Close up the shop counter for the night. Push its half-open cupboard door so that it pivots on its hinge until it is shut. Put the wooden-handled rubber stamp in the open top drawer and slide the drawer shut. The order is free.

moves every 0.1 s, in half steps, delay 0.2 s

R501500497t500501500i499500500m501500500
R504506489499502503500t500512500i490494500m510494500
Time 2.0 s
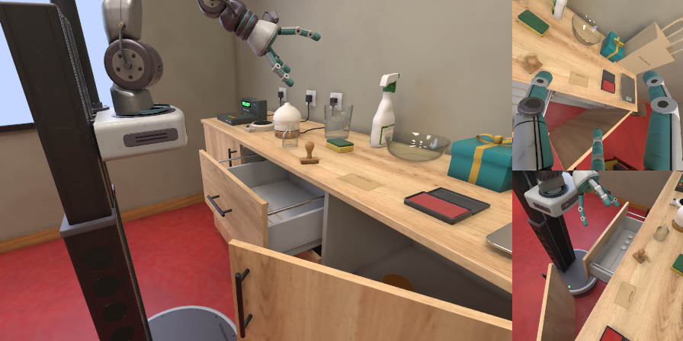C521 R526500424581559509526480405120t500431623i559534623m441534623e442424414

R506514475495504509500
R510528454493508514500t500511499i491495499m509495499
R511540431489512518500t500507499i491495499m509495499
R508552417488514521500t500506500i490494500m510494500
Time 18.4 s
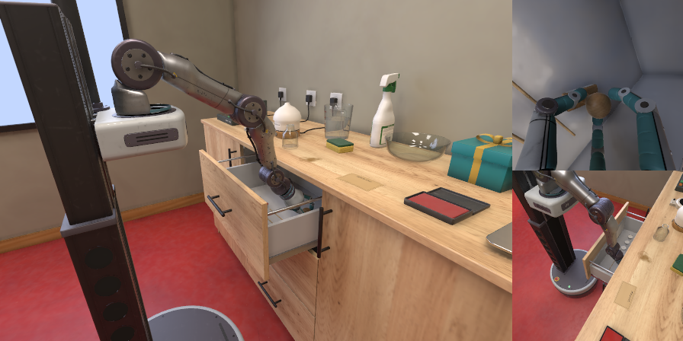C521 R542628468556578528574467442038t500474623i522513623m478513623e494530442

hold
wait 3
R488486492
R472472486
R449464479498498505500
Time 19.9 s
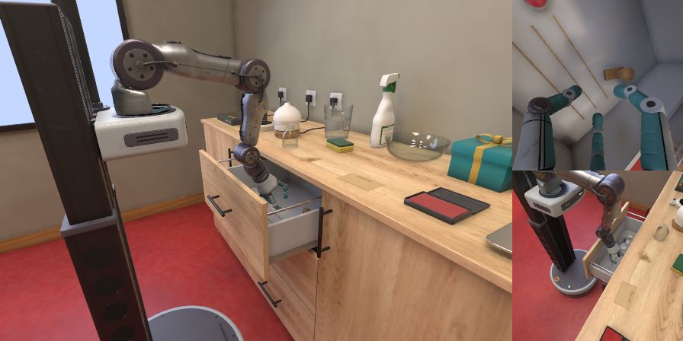C521 R514611463541587526579480442048t500469623i526515623m474515623e497505451

R438410528504516523500
R432414529502518523500
R425420528502518523500
R416432527500520524500
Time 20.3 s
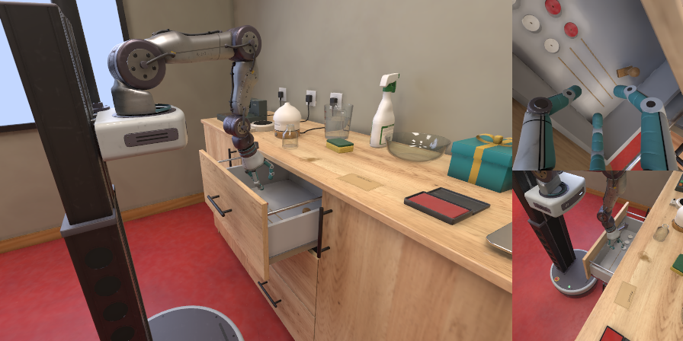C521 R501593468530592524574494433048t500469623i526515623m474515623e491483458

R406444525497520523500
R397460520497522523500
R391476517497524521500
R389498511496526520500
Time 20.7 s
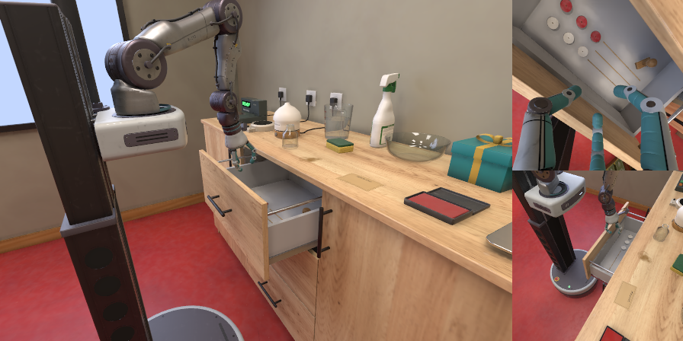C521 R484579473517596521564505424048t500469623i526515623m474515623e478466464

R391518506497526517500
R407540494498524514500
R429558484501524511500
R460578474507524506500
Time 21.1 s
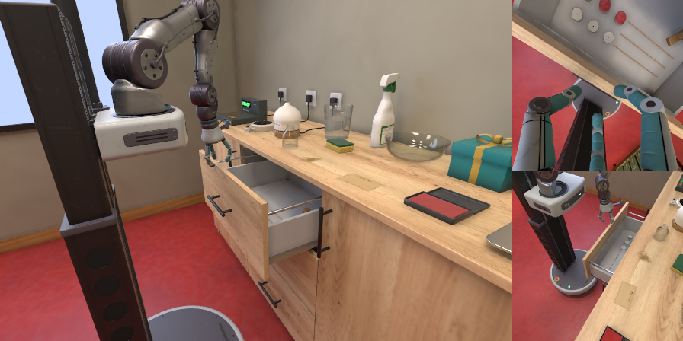C521 R462577475507598516548510413048t500469623i526515623m474515623e462465473

R487588471512522501500
R512580477511516499500
R527562488510512498500
R538534500507508497500
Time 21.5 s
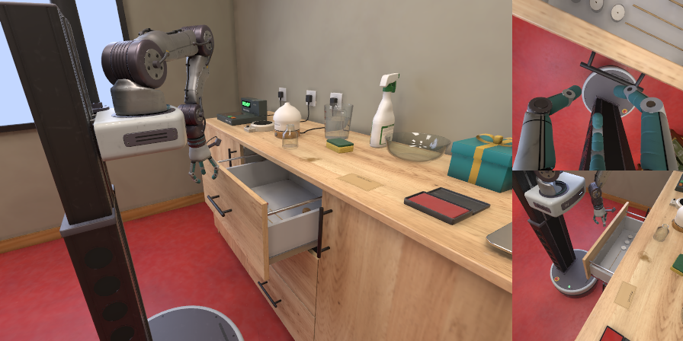C521 R452593471506598518532515407048t500469623i526515623m474515623e457485482

R543512513505504496500
R552502522504504494500
R562500531507504492500
R570500538507504492500
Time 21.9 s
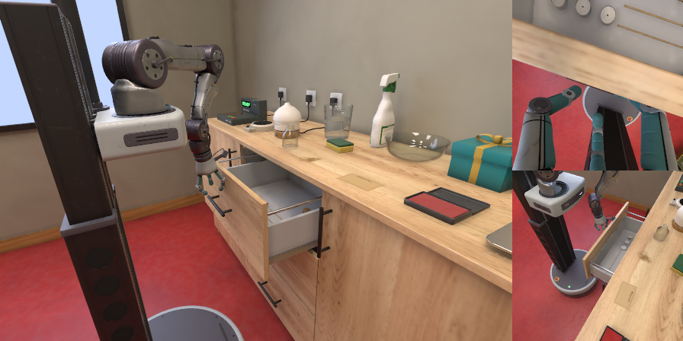C521 R459601471510597522527519406047t500469623i525514623m474515623e464495481

R576502542507506492500i505503500
R579500543509506491500
R581500542509506491500i507504500
R582500544508506490500i508505501
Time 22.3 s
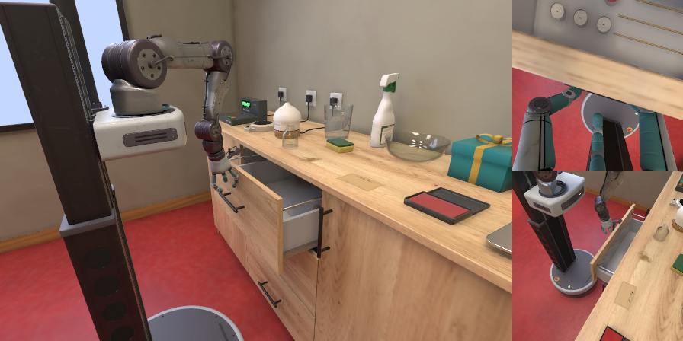C521 R472602478516595527524523406045t500469623i522513623m474515623e473493476

R582500544510506489500i509505501
R581498542510506489500i510506501
R577498538508504490500i510506501
R567498531507504492500
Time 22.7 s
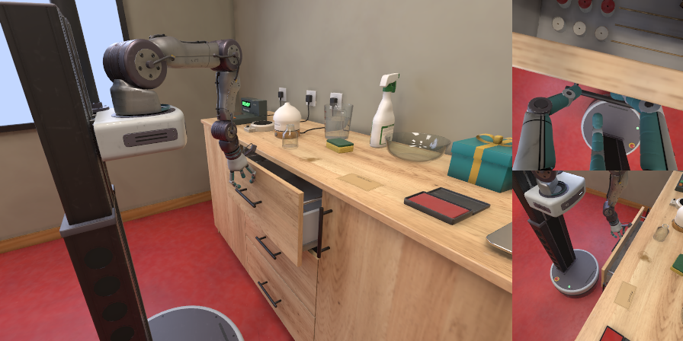C521 R488602487524592532521527406046t500469623i523513622m474515623e479493472

R552498522506504493500
R539498518505502496500i508504501
R530498513503500497500i506503501
R517498503i497499500
